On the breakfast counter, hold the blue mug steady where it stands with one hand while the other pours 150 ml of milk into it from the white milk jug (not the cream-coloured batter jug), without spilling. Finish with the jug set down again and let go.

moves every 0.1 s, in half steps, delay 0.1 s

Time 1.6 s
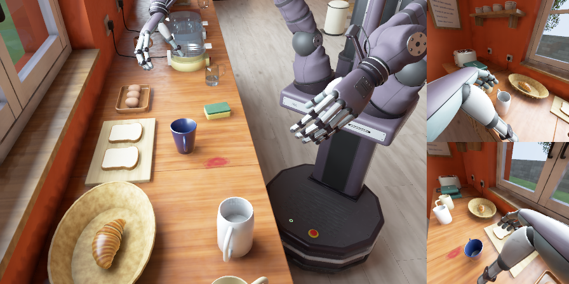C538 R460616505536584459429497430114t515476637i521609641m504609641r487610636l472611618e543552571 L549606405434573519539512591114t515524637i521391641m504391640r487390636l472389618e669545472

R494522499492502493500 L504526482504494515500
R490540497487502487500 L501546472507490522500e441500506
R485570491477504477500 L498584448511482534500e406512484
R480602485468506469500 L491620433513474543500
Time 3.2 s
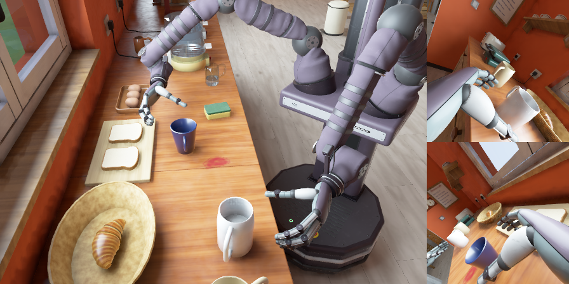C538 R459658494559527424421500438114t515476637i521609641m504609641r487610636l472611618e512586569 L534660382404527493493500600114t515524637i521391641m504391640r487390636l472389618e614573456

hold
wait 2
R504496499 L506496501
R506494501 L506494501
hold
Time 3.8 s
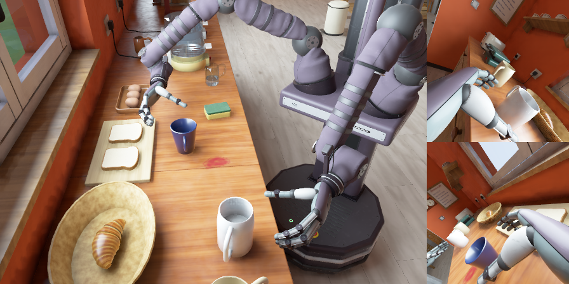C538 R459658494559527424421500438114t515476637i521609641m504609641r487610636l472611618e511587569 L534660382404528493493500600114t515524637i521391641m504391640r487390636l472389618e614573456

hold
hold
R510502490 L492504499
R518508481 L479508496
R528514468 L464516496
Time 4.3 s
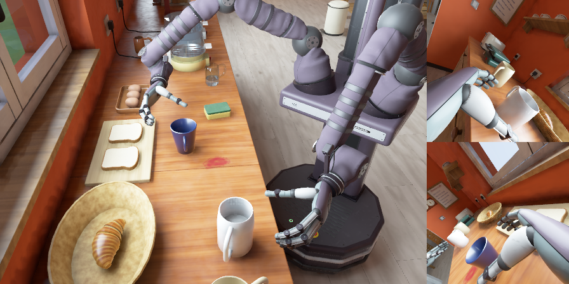C538 R459658494559527424421500438114t515476637i521609641m504609641r487610636l472611618e512586569 L534660382404528493493500600114t515524637i521391641m504391640r487390636l472389618e614573456

R535518460 L454520496
R538520455 L446522496
R540522454 L445522495
R538522455 L445520495e459544509
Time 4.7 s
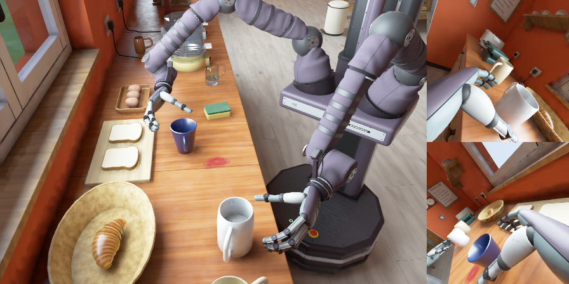C538 R464661487559527424421500438114t515476637i521609641m504609641r487610636l472611618e512586567 L526663381404528493493500600114t515524637i521391641m504391640r487390636l472389618e609578456

R538522455 L446520496e459544509
R535518460 L452518497
R530516467t500505502i500494500m500494500r500494500l501496502 L459516496t500495502i500506500m500506500r500506500l500504502
R523510474t500511502i500488500m500488500r500488500l501490503 L470512498t500489502i500512500m500512500r500512500l501510503
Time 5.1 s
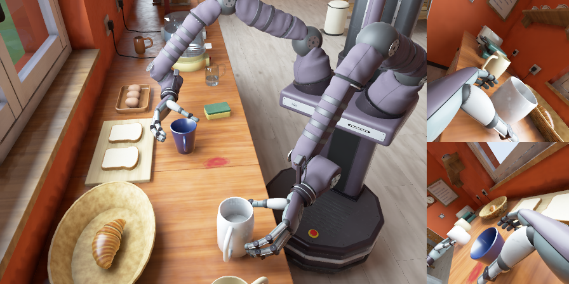C538 R470665479560527424421500438114t515476637i521609641m504609641r487610636l472611618e512587564 L517667380404527493493500600114t515524637i521391641m504391640r487390636l472389618e603585457

R518508481t500511502i500488500m500488500r500488500l500490502 L479508499t500489502i500512500m500512500r500512500
Rt500513500i500488500m500488500r500488500l500488500 Lt500487500i500512500m500512500r500512500l500513500
Rt500512500i500488500m500488500r500488500l500490499 Lt500488500i500512500m500512500r500512500l500510499
Rt500512500i500488500m500488500r500488500l500489500 Lt500488500i500512500m500512500r500512500l500510499
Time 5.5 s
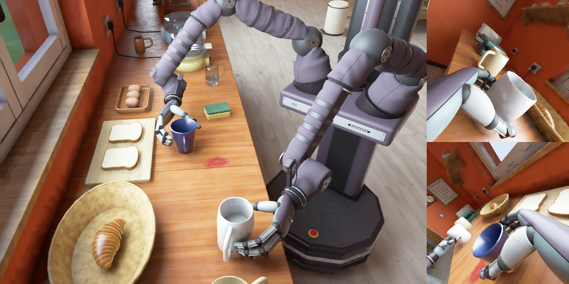C538 R473667476560527424421500438092t515489640i521595641m504596641r488596636l472598621e511587563 L512669380404527493493500600092t515511640i521405641m504404640r488404636l473401621e601589457

Rt500511500i500488500m500488500r500488500l500489500 Lt500491500i500499500m500499500r500499500l500511500
Rt500502500i500499500m500501500r500497500l500496500 Lt500494501i500501500m500500499r500501500l500502500
Rt500508501i500498500m500502500r500499500 L501498502t500488501i500505500m500502499
Rt500515501i500495499m500501499 Lt500485501i500511500m500506500
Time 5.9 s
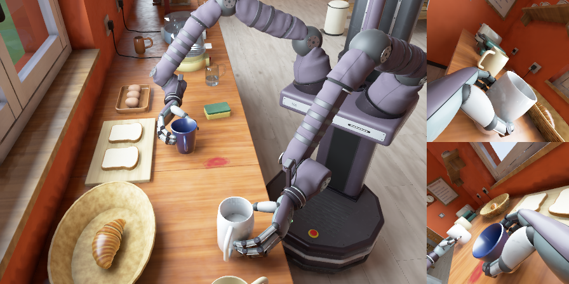C538 R473667476560527424421500438073t515497640i521586641m504585641r487584636l473585621e511587563 L512669380404528493493500600083t515505640i521408641m504407640r487407636l473415621e600589458

Ri500493499m500498499r500498500 Lt500484501i500510500m500506500
Rt500516500i500490499m500495499l500498500
hold
Rl500498500
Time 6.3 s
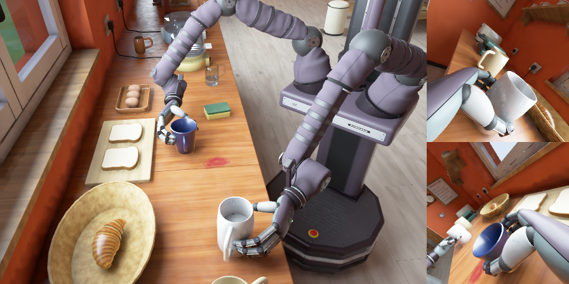C538 R473667476560527424421500438072t515499640i521587640m504586640r487585636l473585621e511587563 L512669380404528493493500600081t515505640i521409641m504409640r487408636l473411620e600589458

hold
Rm500497500
hold
L503496500t501474500i499514499m500508499r500504500
L503492500t501465498i499519498m500510499r500505500
L501484502t501464498m500511499
L499474506498502501500t502464498i499520498l500501500
L495460514498508501500i500520498r501506500
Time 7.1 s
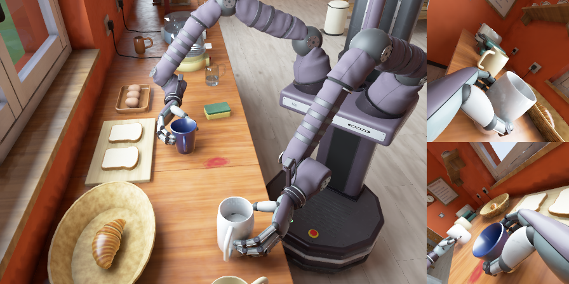C538 R473667476559527424421500438072t515499640i521587640m504586640r487585636l473585621e511587563 L512669380404528493493500600080t514504640i520410641m503409641r487408636l473411620e601588458

L491448527498516501500
L485440545497524500500
L475440565493530498500
L466446580486532495500
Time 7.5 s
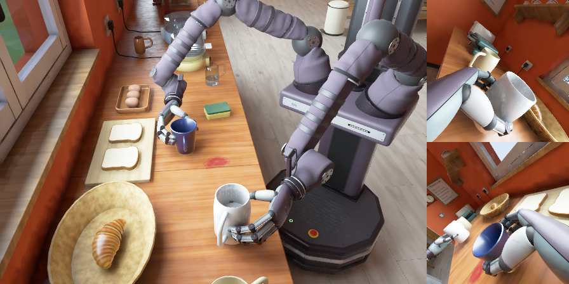C538 R473667476560527424421500438072t515499640i521587640m504586640r487585636l473585621e511587563 L509661386404528502503501600080t514504640i520410641m503409641r487408636l473412620e604583458

L463454590482530494500e502470532
L461460594478528492500
L461466596476526488500
L460470598475526487500
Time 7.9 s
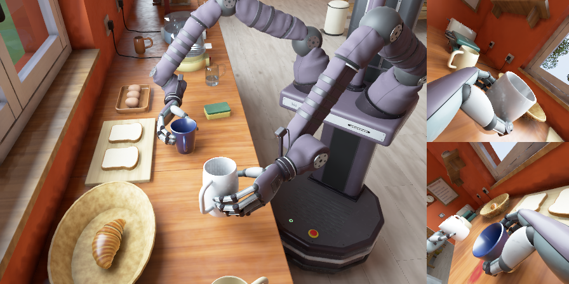C538 R473667476560527424421500438072t515499640i521587640m504586640r487585636l473585621e512587563 L503654402407534516521511597080t514504640i521410641m503409641r487408636l473412620e606577463

L460474598473524485500
L459478600472524484500t504464498
L459480600472524484500e481484560
L459482600471524482500
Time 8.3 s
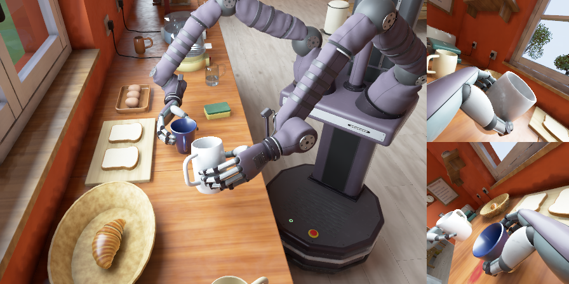C538 R473667476560527424421500438072t515499640i521587640m504586640r487585636l473585621e512587563 L495651419414545523536523590080t514504640i521410641m503409641r487408636l473412620e604572471

L461486599468524479500
L463488595467522477500
L465490588467522475500
L468490579469520476500
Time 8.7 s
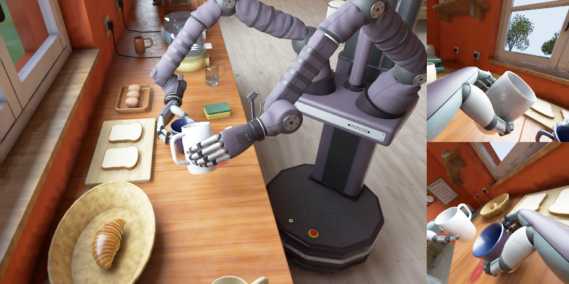C538 R473667476560527424421500438072t515499640i521587640m504586640r487585636l473585621e512587563 L488650436424560524551533579080t515504640i521410641m503409641r487409636l473412620e601569483

L473492567472518477500
L481492553474514480500
L486496541478512482500
L491496530480510485500
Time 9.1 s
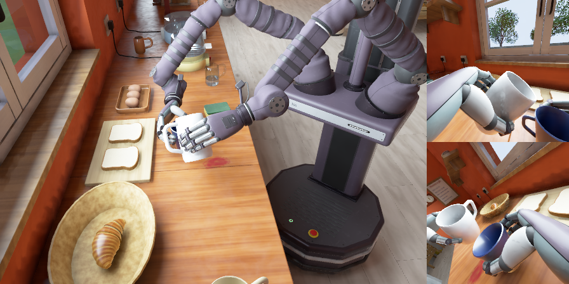C538 R473667476560527424421500438072t515499640i521587640m504586640r487585636l473585621e512587563 L484651447436574520564537567080t516504640i521410641m504409641r487409636l473412620e600568492

L493496521486506488500
L498496514488504491500
L499494508
L501494507495502497500
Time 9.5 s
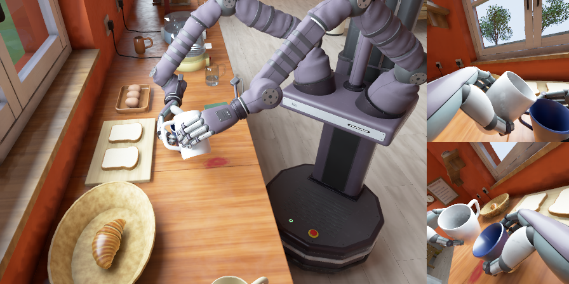C538 R473667476559527424421500438072t515499640i521587640m504586640r487585636l473585621e512587563 L483651450442580516569538561080t516504640i521410641m504409641r487409636l473412620e599568497

hold
hold
hold
hold
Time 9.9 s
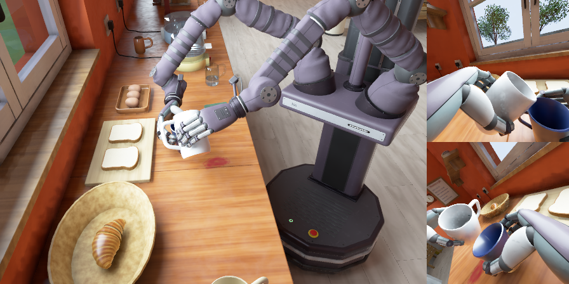C538 R473667476559527424421500438072t515499640i521587640m504586640r487585636l473585621e512587563 L482651451443581516570538560080t516504640i521410641m504409641r487409636l473412620e599569498

hold
hold
hold
hold
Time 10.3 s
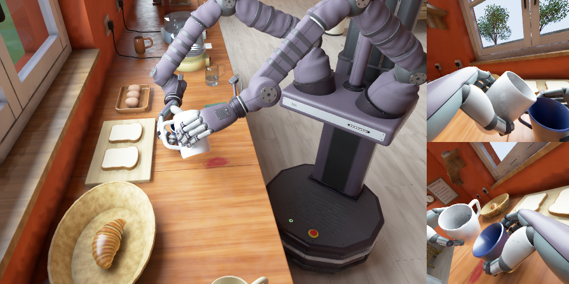C538 R473667476559527424421500438072t515499640i521587640m504586640r487585636l473585621e512587563 L482652451443581516570538560080t516504640i521410641m504409641r487409636l473412620e599569498

hold
hold
L499496508488502494500
L495498519476504488500
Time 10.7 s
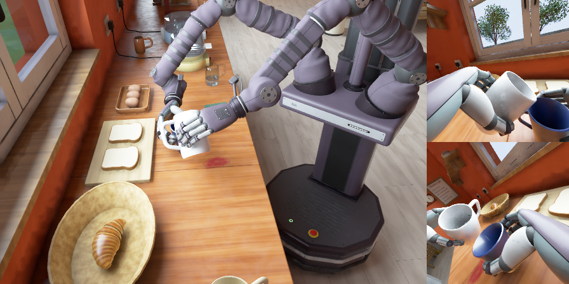C538 R473667476559527424421500438072t515499640i521587640m504586640r487585636l473585621e512587563 L482652451443581515570538560080t516504640i521410641m504409641r487409636l473412620e599569498

L492490529468504485500
L492482529465502487500
L494476525465500487500
L496476521466500489500
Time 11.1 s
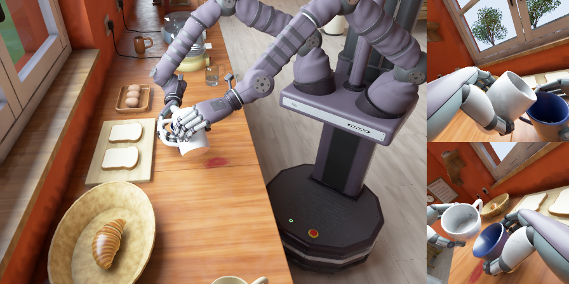C538 R473667476560527424421500438072t515499640i521587640m504586640r487585636l473585621e512587563 L481651454450587501575542552080t517504640i521410641m504409641r487409636l473412620e596571509

L498480514473500491500
L500484510481500495500
L502490506488500497500
hold
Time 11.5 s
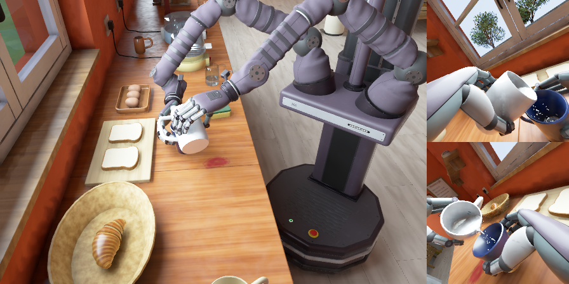C538 R473667476560527424421500438072t515499640i521587640m504586640r487585636l473585621e512587563 L480649456455589488577545545080t517504640i521410641m504409641r487409636l473412620e595575521

L504492502493500498500
L504492502493500498500
L502492503493500498500
L502492503494500499500
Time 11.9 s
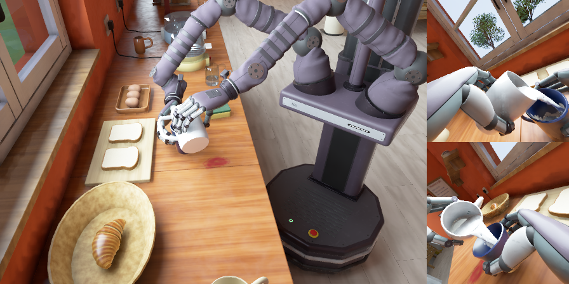C538 R473667476559527424421500438072t515499640i521587640m504586640r487585636l473585621e512587563 L480649456456589485578546543080t517504640i521410641m504409641r487409636l473412620e594577524

L502492503494500499500
L502492503494500499500
L502494503493500498500
L502494503
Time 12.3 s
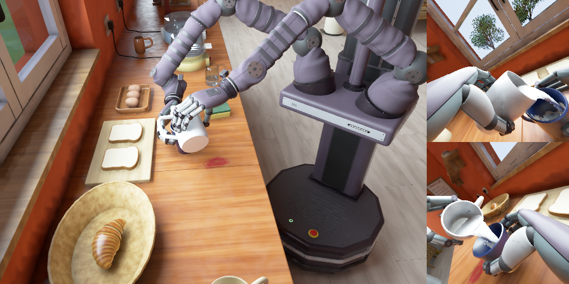C538 R473667476559527424421500438072t515499640i521587640m504586640r487585636l473585621e512587563 L480648457457589482578546542080t517504640i521410641m504409641r487409636l473412620e594578526

L502494503494500499500
L502492503494500499500
L504492505494500499500
L502492503494500499500
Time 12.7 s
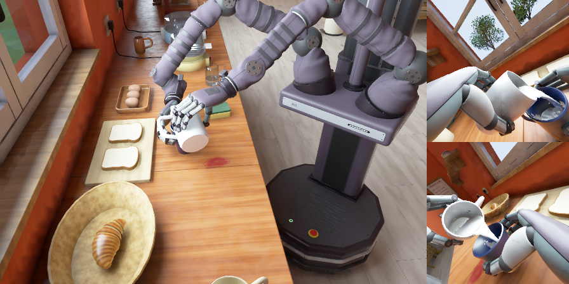C538 R473667476559527424421500438072t515499640i521587640m504586640r487585636l473585621e512587563 L480648457458588479579547540080t517504640i521410641m504409641r487409636l473412620e594579528

L502494503494500499500
L502494503493500498500
hold
L502492503496500498500
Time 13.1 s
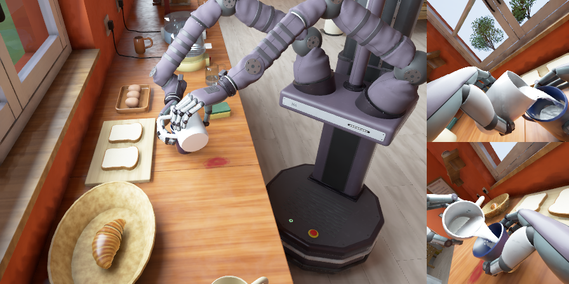C538 R473667476559527424421500438072t515499640i521587640m504586640r487585636l473585621e512587563 L480648457459588476579547539080t517504640i521410641m504409641r487409636l473412620e593581530

hold
L504494502497500500500
hold
Rt501515500i499490500r501497499
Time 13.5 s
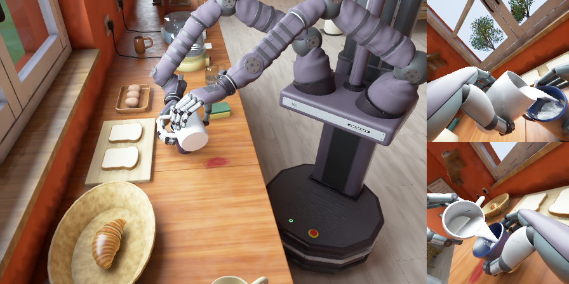C538 R473667476559527424421500438072t515499640i521587640m504586640r487585636l473585621e512587563 L480648457460588475580547538080t517504640i521410641m504409641r487409636l473412620e593581531

hold
L504496499501500502500
L505498496508500504500
L505500491519500508500
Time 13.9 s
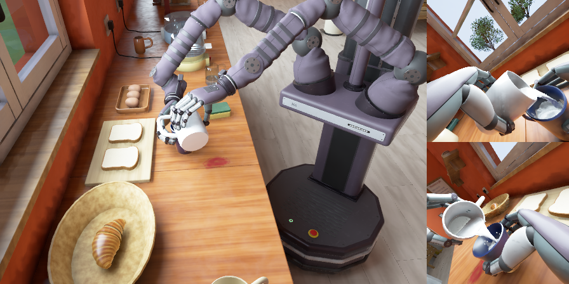C538 R473667476559527424421500438072t515499640i521587641m504586640r488585636l473585621e512587563 L480648457460588475580547538080t517504640i521410641m504409641r487409636l473412620e593581532

L509504485529500511500
L509506483535500513500e507460421
L511510481538500513500
L511512481540500515500
